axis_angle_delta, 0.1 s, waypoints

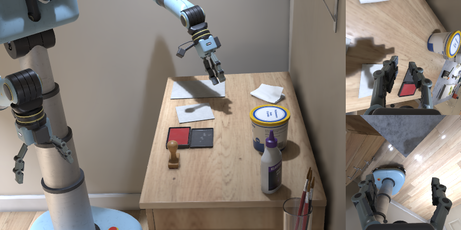R 513 -241 146, -2 0 -100, 0 -100 0, 104. L 425 448 117, 57 -5 -82, 77 -31 56, 24. Camera 1514 -591 807, -70 53 -47, 64 76 -9

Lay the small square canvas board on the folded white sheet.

right position: 0.1 0.0 0.0
left position: -2.4 -3.7 -2.4; rotation: -0.32 -0.52 0.79 14.0; gripper: 2.1
